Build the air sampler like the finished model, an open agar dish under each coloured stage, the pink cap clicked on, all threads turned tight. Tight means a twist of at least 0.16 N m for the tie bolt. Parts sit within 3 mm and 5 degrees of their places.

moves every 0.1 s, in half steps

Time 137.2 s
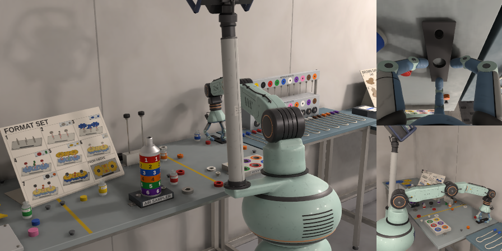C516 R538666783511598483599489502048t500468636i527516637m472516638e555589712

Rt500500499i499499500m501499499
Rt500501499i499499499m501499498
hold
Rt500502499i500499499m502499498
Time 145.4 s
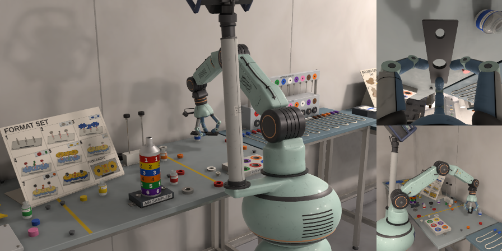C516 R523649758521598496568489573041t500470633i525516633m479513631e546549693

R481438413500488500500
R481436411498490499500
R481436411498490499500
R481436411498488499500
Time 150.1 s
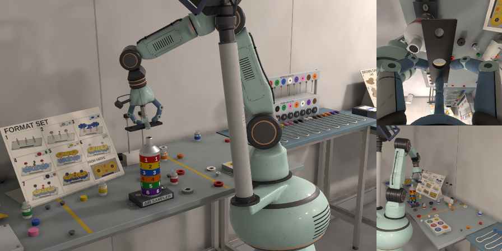C516 R465603634518598513490489599041t500470633i526516633m479513631e535512620

R513506469499500502500
R518508458
R521510452
R517508460499502502500
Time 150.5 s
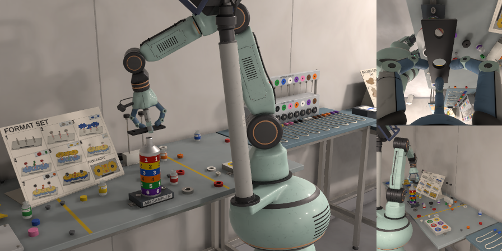C516 R468605625517598513490489599041t500470633i526516633m479513631e538511619

R513508471
R506510485
R502514496
R500514500
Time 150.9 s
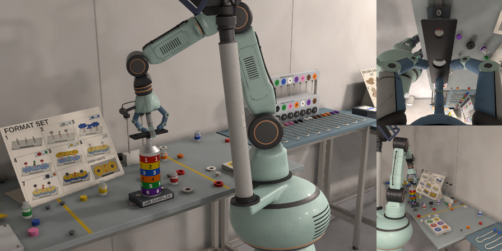C516 R470607621516598513491489599041t500470633i526516633m479513631e539511619

R500514500
R500514500i497497498
R500510500
R500506500
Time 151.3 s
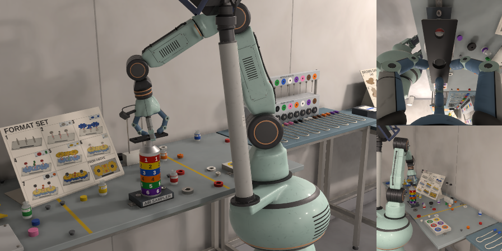C516 R470610621516598512491489599041t500470633i526516633m479513631e538511619

hold
hold
hold
hold
R500508500
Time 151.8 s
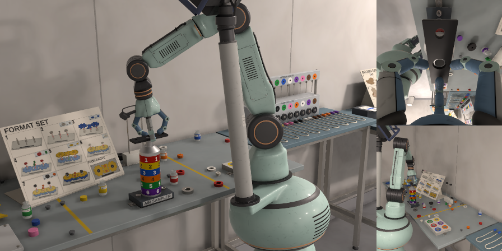C516 R470610621516598512491489599041t500470633i526516633m479513631e537511619

R500518500
R500522500
R500518500
R500514500
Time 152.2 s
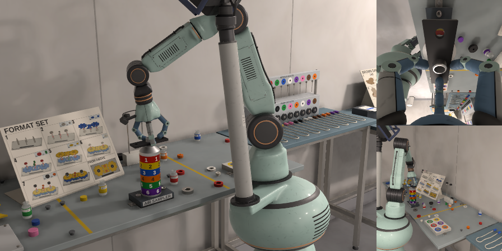C516 R470615621516598512491489599041t500470633i526516633m479513631e536512619

R500510500
hold
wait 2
Rt500502499i499498499
R500496500t500500501i499500500
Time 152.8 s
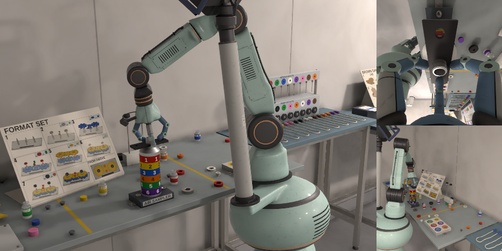C516 R470616621516598512491489599041t500470633i526516633m479513631e535512619

R500494500t500498500i502501500m498501500
Rt500496501i504502503m496502500
R500498500t500493504i507503507m492505506
R500498500t500495505i504502505m492504507
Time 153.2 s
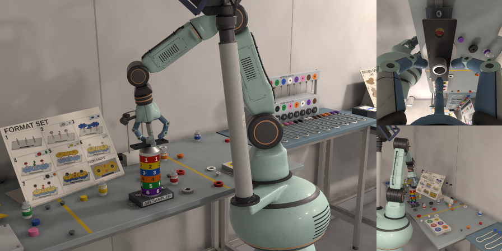C516 R470615621516598512491489599050t500466635i530518636m475515632e536512619

R500490500t500498503i502500502
R500480500
R500470500
R500462500m499501500
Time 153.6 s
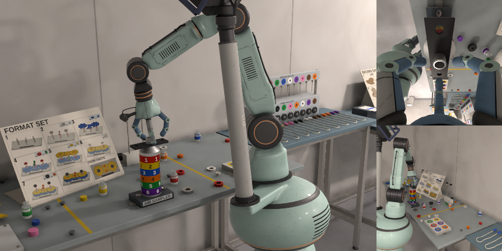C516 R470611621516598512491489599056t500464638i532519638m469518638e537511619

R500460500
R500466500
R500480500
hold
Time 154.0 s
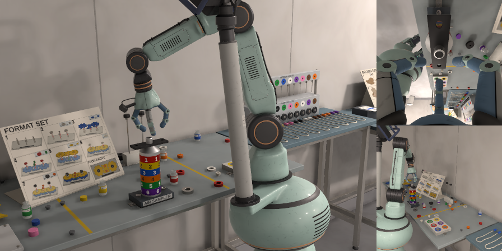C516 R470604621516598512491489599057t500464638i532519638m469518638e540511619

hold
R500500500
Rt500500501
Rt500494504i505503503m495503504
Rt500479510i517510509m482510510
Rt500465509i526515510m473515510
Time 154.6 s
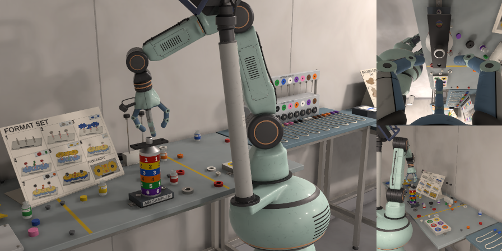C516 R470604621516598512491489599072t500456643i538522642m462522643e540511619

Rt500464504i532518505m468518504
Ri523513500m477513500
Rt500489498i513507498
Rt500495499
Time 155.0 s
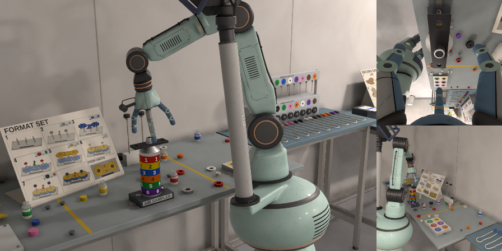C516 R470604621516598512491489599142t500420647i569540647m430540647e540511619

hold
Rt500499500
R504500506499498502500t500509501i493496500m507496500
R513500525499494502500t500513500i490494500m510494500
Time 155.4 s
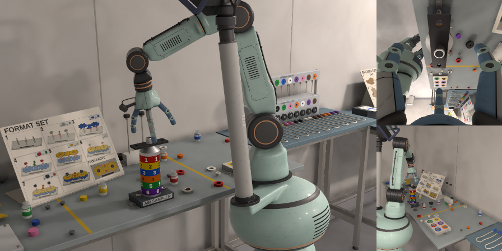C516 R470604622516598512490489599142t500419647i569540647m431540647e541510619

R524502550497490501500t500511499i491495499m509495499
R536504574497488501500t500508499i491495499m508495499
R544504591498488504500t500506500i491495500m509495500
R548504597498488504500t500505500i490494500m510495500
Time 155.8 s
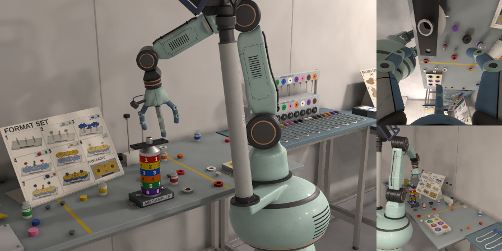C516 R477604637513598511482491598115t500433647i556532647m443533647e548509620

R546506596499488502500t500506500i489494500m510494500
R544514595499488502500t500507500i490494500m509495500
R546522596499488502500t500508500i490494500m510494500
R548528597501488503500t500508500i490494500m510494500
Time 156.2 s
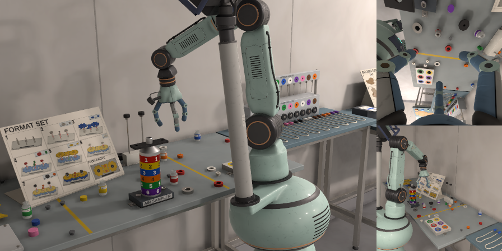C516 R487607657510599510474493596092t500442647i544525647m455526647e553508619

R545530593501488503500t500508500i490494500m510494500
R543532592500488500500t500509500i490494500m510494500
R544532595500488500500t500509500i489494500m511494500
R544532595499488502500t500511500i489494500m511494500
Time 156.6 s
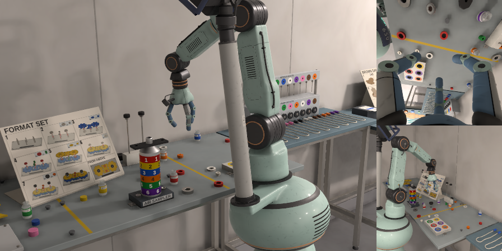C516 R497614677508599509465494594066t500452647i532518647m467519647e549509622

R547532594499486502500t500512500i495497500m505497500
R545534593499488502500t500512500i496498500m505497500
R544534595500488500500t500512500i498499500
R546534596500488500500t500502499i494497498m506496498
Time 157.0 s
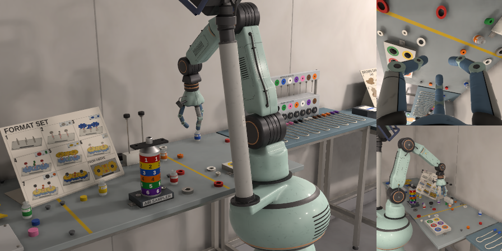C516 R507621698506600508457495590045t500467647i525515647m475515647e544512632

R546532596499488502500t500501500i499499500m501499500
R544532595499488502500t500502499i498499499m503498499
R545534593499488502500t500507499i496497499m505497499
R545534593500488500500t500501500i501501500m499501500
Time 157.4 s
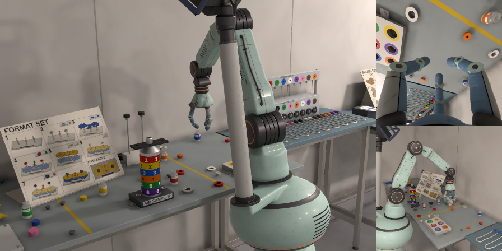C516 R517628718503600506449496586037t500471646i522513646m478512646e541518647

R545532593500488500500t500501501
R545532593499488502500i503502501
R545534593499488502500
R543534592500488500500
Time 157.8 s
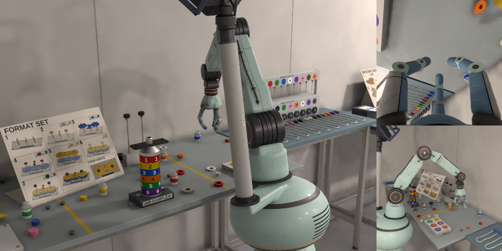C516 R527635738502600505441497581040t500472647i524514646m476514646e542527663

R544534595498488499500
R545534593497488501500
R544536591499488502500
R541542587500488500500
